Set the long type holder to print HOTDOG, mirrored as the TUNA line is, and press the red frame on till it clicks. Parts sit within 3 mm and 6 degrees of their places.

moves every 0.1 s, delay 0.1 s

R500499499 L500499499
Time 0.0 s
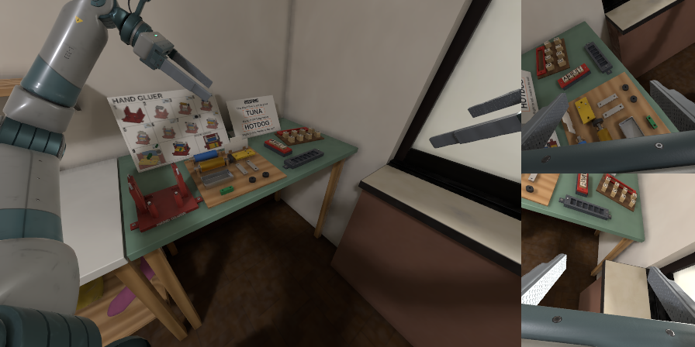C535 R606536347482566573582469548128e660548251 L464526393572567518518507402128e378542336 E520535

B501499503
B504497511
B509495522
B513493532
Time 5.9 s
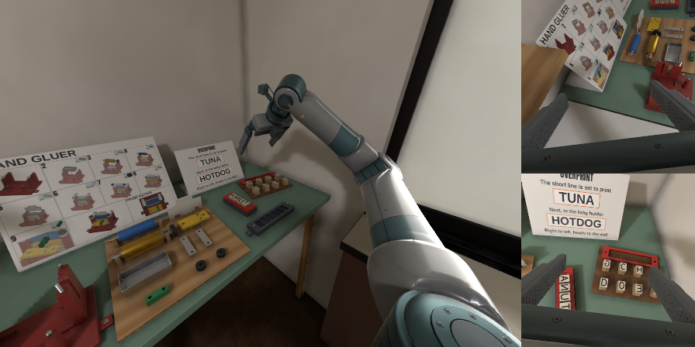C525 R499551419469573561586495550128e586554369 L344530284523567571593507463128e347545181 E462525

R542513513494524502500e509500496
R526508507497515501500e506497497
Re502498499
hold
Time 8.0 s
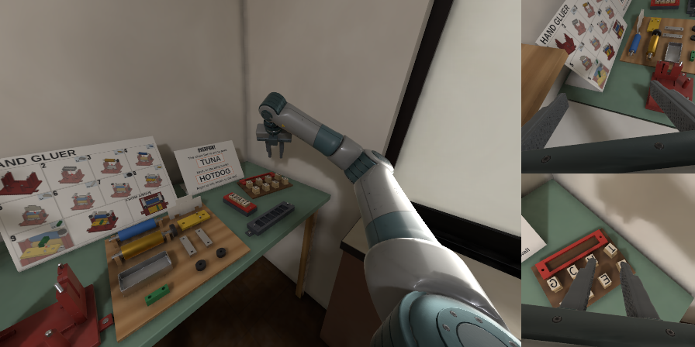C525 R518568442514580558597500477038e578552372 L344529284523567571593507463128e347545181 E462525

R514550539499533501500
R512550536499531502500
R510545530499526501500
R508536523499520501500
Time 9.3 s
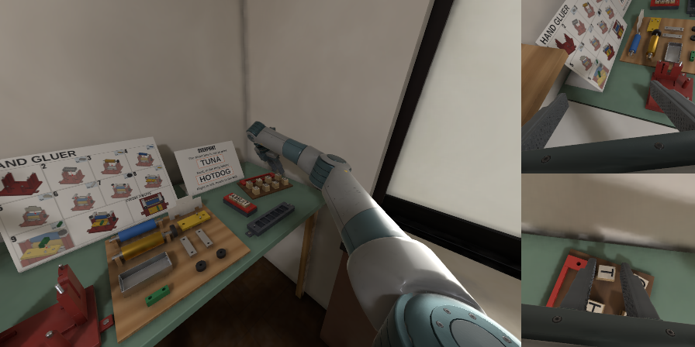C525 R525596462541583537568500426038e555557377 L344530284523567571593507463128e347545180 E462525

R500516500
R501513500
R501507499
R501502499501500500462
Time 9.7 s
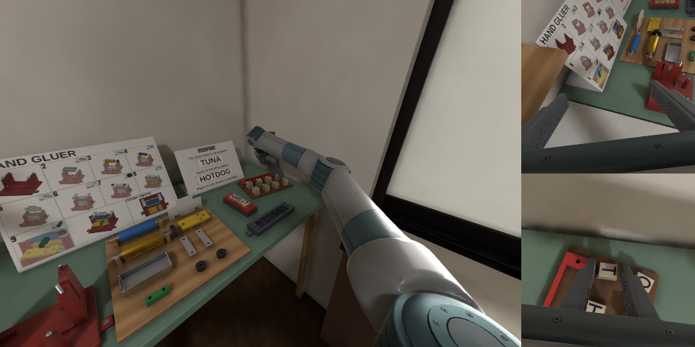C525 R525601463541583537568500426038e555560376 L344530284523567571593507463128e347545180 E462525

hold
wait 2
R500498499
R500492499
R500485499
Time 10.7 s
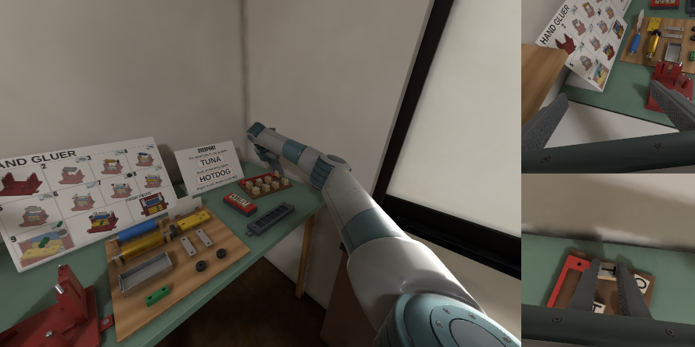C525 R525595462541583538568500427027e555557376 L344530284523567571593507463128e347545180 E462525

R497492483500475500500
R496493478500468500500
R495494474499464500500
R494494472499463500500
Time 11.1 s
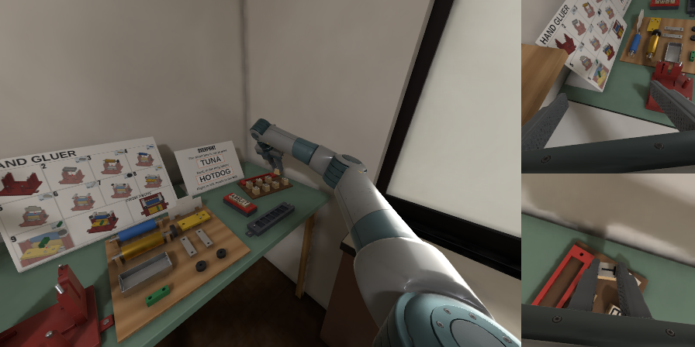C525 R523591458530582548584500446027e568558375 L344530284523567571593507463128e347545180 E462525

R493495471499463500500
R492495471499462500500
R492496470499462500500
R492496470499462501500
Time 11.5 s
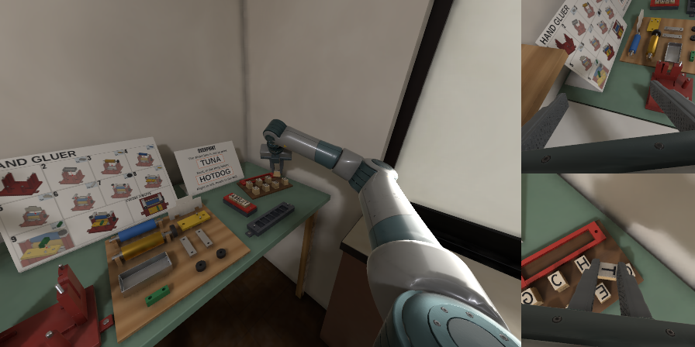C525 R521589448507582556599499488027e586559369 L344530284523567571593507463128e347545180 E462525

R493497469499462501500
R493497468499461501500
R493497467499461500500
R493497467499462500500
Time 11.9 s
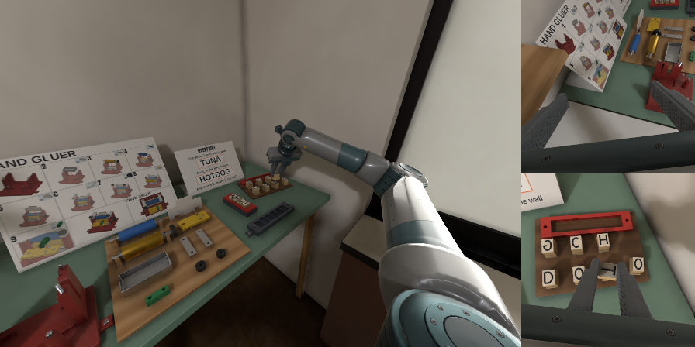C525 R518588438482583553594499534027e601560362 L344530284523567571593507463128e347545180 E462525

R493498467499462500500
R494498466500462501500
R495499466500462501500
R496499465500462501500
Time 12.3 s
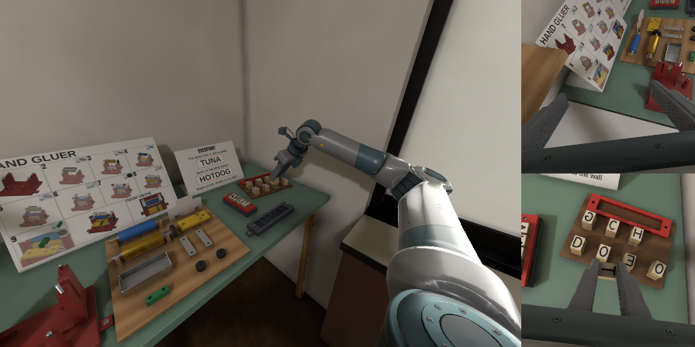C525 R515588426460583539569499572027e610560356 L344530284523567571593507463128e347545180 E462525

R496499465499462500500
R496500464499462500500
R497501464499462500500
R497501464500462500500e495499504 Le500500502
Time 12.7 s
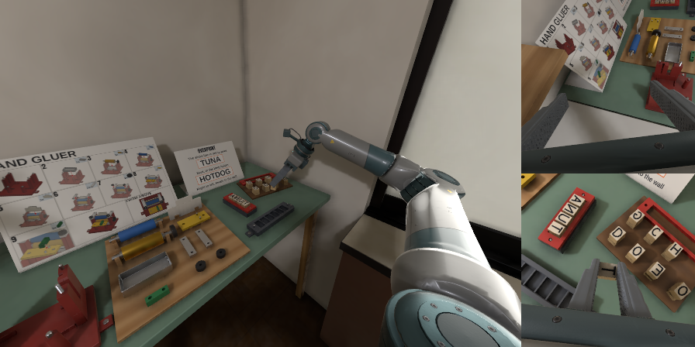C525 R514588414447583517530500595027e613560354 L344530284523567571593507463128e347545180 E462525

R498502464500462500500
R499502464500462500500
R500503464500462500500
R501503465500462500500
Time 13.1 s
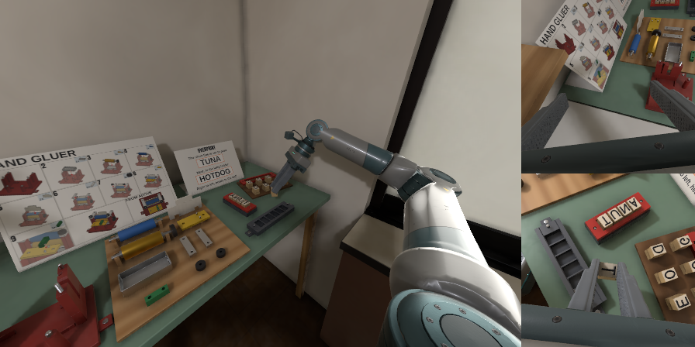C525 R513589402445583492485500599027e611560355 L344529284523567571593507463128e347545181 E462525

R501503466500464500500
R502503469500467500500
R502503475499473500500
R502503482499481500500
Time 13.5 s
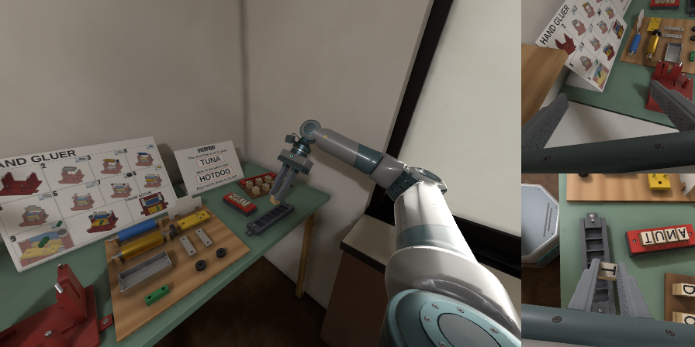C525 R513590390454583469444500583027e606561359 L344529284523567571593507463128e347545180 E462525

R501508490500489500500
R501514495
R501518498
R501517499
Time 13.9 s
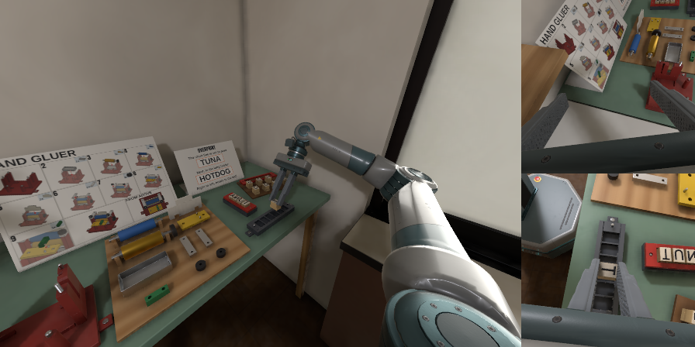C525 R514593386460583461430500572027e604562360 L344529284523567571593507463128e347545180 E462525

hold
R500504499
hold
R500500500
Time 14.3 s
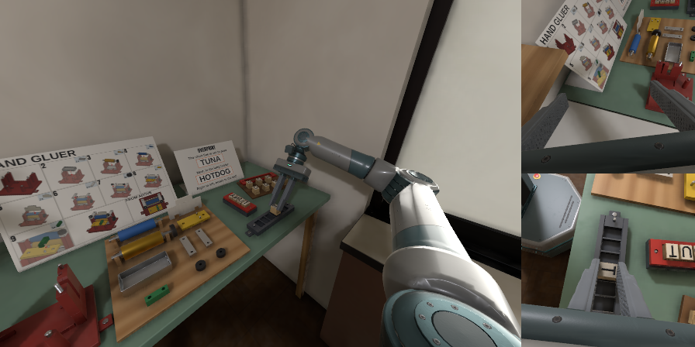C525 R514597386460583461430500571027e605563360 L344529284523567571593507463128e347545180 E462525

hold
hold
R500500499
R499501499
R499503499
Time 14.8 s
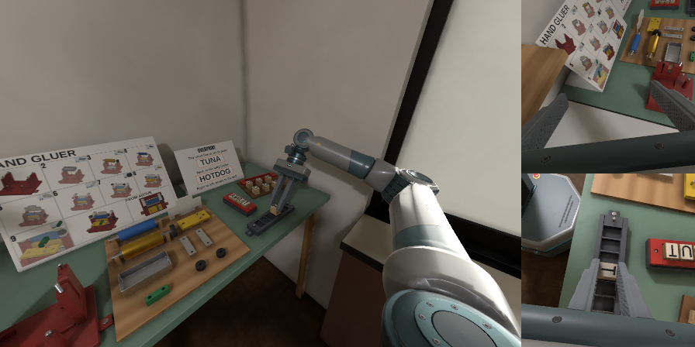C525 R514598386460583461430500572027e605563360 L344529284523567571593507463128e347545180 E462525

R499506500
R500508500
R500508499
R501505499
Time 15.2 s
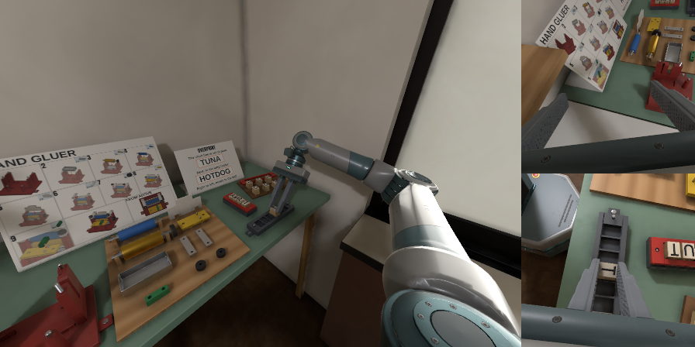C525 R513600386460583461430500571027e604564360 L344529284523567571593507463128e347545180 E462525

hold
hold
R500500499500500499511
hold
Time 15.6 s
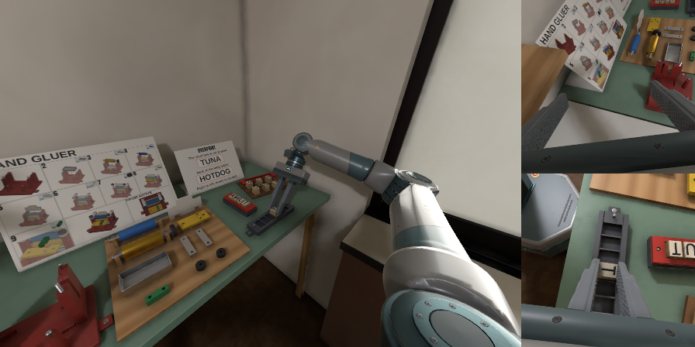C525 R513601386460583461430500572032e605564360 L344529284523567571593507463128e347545181 E462525

hold
hold
R501496499
R501490499
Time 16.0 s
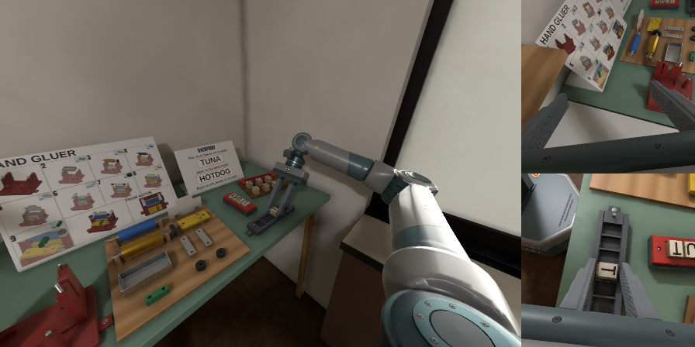C525 R513601386460583461430500572038e604564360 L344529284523567571593507463128e347545180 E462525

R501485500
R500480500
R497480505500501501500e492492506
R493482514499502501500
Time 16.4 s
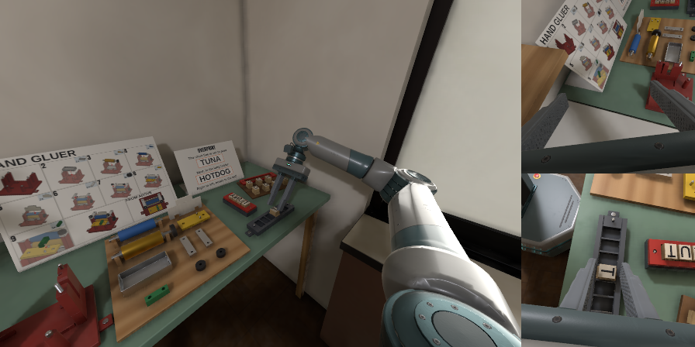C525 R513596386460583461430500572038e604563360 L344529284523567571593507463128e347545180 E462525

R487484527499504502500
R480485541498506502500
R475488550498508503500
R473493555498509503500
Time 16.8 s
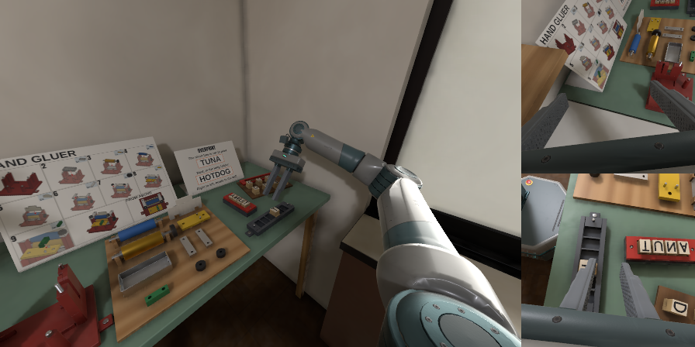C525 R508591397457581461434500575038e597562364 L344530284523567571593507463128e347545180 E462525

R473501556498510503500
R473508556498510503500
R476513551498509503500
R480515542499507503500
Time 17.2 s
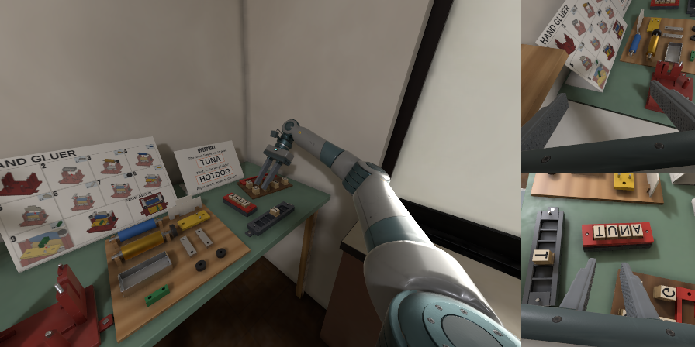C525 R499591416449578463443501582038e580562371 L344530284523567571593507463128e347545180 E462525

R487512528500505502500
R493507515
hold
R500500501501501500500
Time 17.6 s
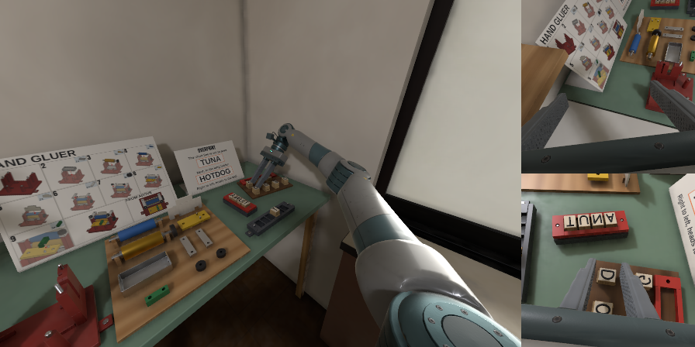C525 R494595426446576465447501585038e569562374 L344530284523567571593507463128e347545180 E462525

hold
hold
R500506498
R500512498
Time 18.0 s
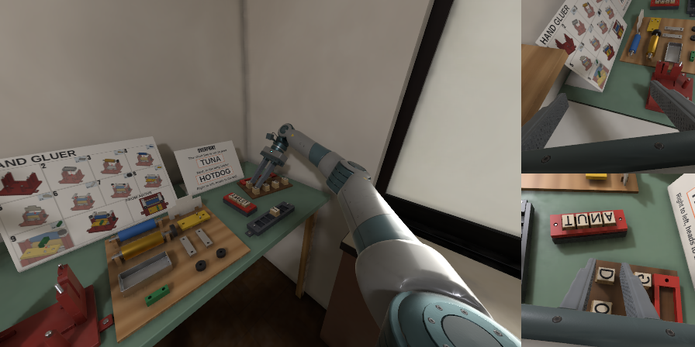C525 R494596426445577466448500585038e569562375 L344530284523567571593507463128e347545180 E462525

R500515498
R501513499
hold
R501502499501501500462
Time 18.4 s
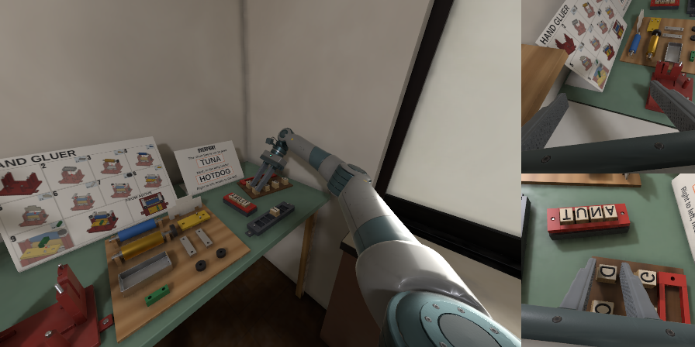C525 R494601426446577466448500585038e570565374 L344530284523567571593507463128e347545180 E462525

hold
hold
hold
R500498500
R500492499
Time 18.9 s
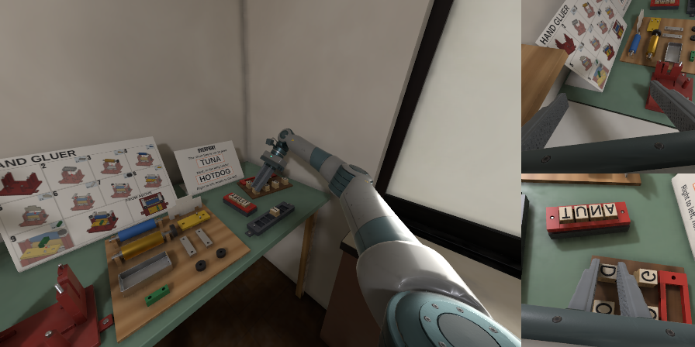C525 R494601426445577467448500586027e571565374 L344530284523567571593507463128e347545180 E462525

R500485499
R501477499
R501472498500501500500
R500476496500507500500
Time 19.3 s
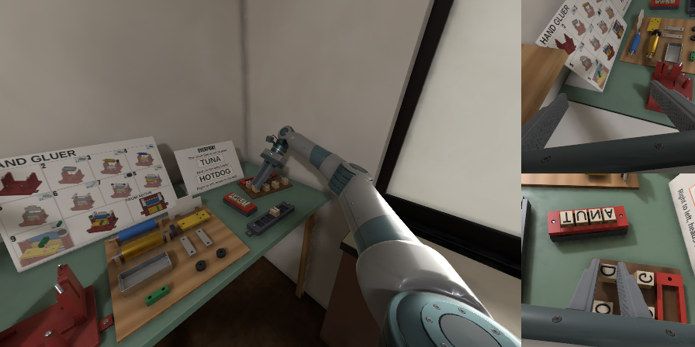C525 R494597426445577467448500586027e570563374 L344530284523567571593507463128e347545180 E462525

R500481493500514500500
R502485490500524501500e549499486
R502484486500531501500
R503484483500535502500
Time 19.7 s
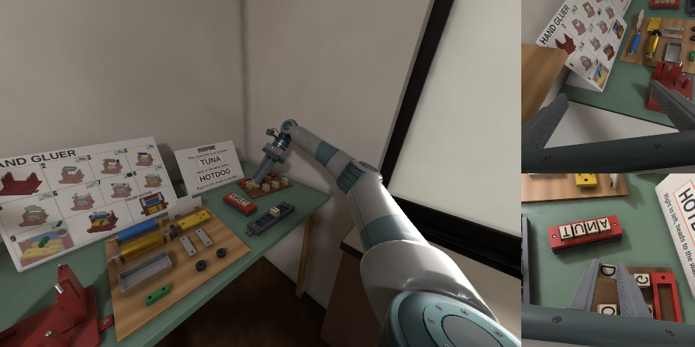C525 R494590424442578476462500592027e579561372 L344530284523567571593507463128e347545180 E462525

R503484482500537502500
R503487483500537502500
R504488484499537501500
R505489484499537501500
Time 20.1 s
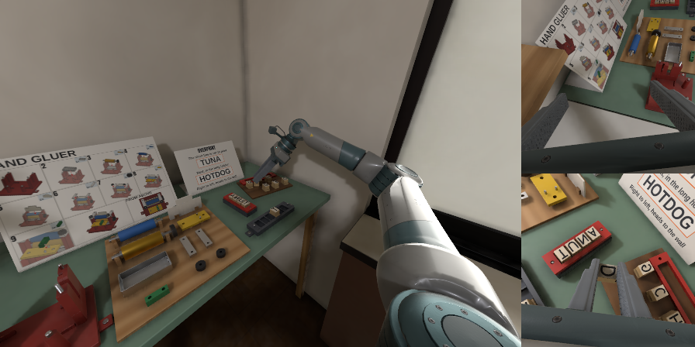C525 R495585419436577504505499600027e599560363 L344530284523567571593507463128e347545180 E462525

R506490484499537501500
R507492483500537501500
R507493483500537501500
R508495483500538500500
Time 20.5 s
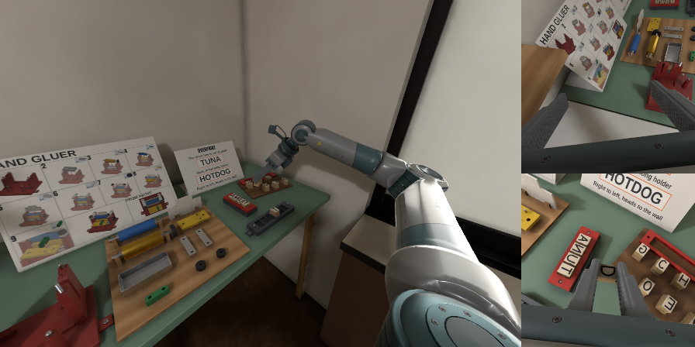C525 R497582413444577531548500588027e607559358 L344530284523567571593507463128e347545180 E462525

R508497483499538500500
R509498482500538500500
R510499481500538500500e470492518
R511501480500538500500
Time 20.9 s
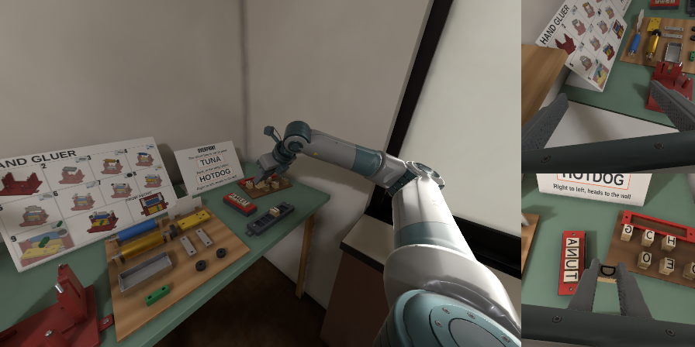C525 R500581408463577552581500558027e604557360 L344530284523567571593507463128e347545181 E462525

R511502480500538500500
R511504479500538500500
R511506478500538500500e452485520
R510507478499536500500e456473515
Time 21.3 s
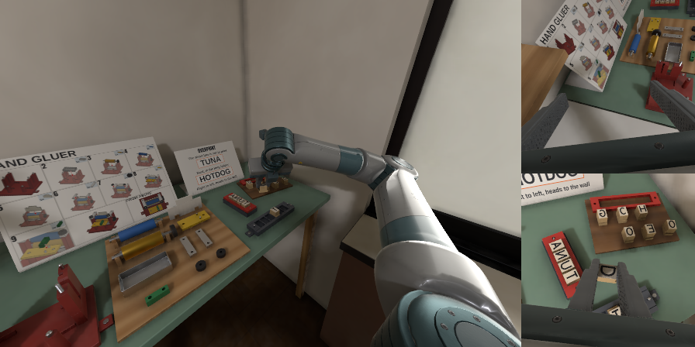C525 R503582401489576564599500516027e591555367 L344530284523567571593507463128e347545180 E462525

R510507479499534500500e461456508
R510508479499534500500e463446503
R511510477499535500500e463445500
R512511476500536500500e461450498
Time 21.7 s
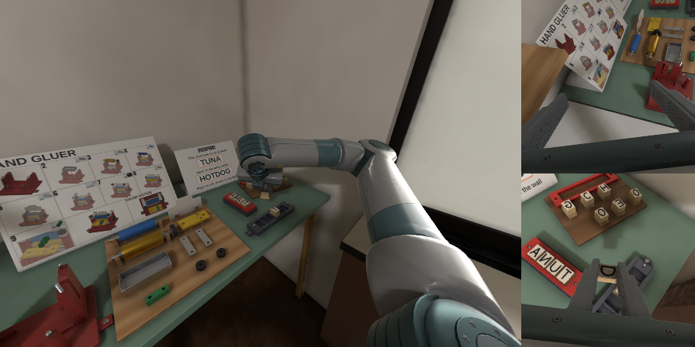C525 R506585394516576562597500474027e578542371 L344530284523567571593507463128e347545180 E462525

R511511476500535500500e462461498
R509510480500530500500e468469497
R507508484500522500500e476477497
R505510490500514500500e483481496
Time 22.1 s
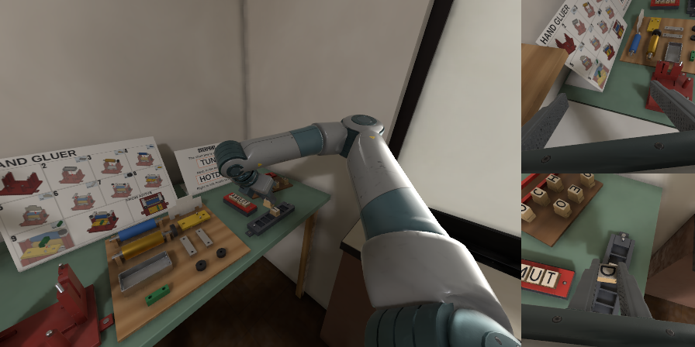C525 R510589386540576551578500438027e565527370 L344530284523567571593507463128e347545180 E462525

R503515494e488487497
R501518497e491492498
R500518499e493495499
R501513500e495498500
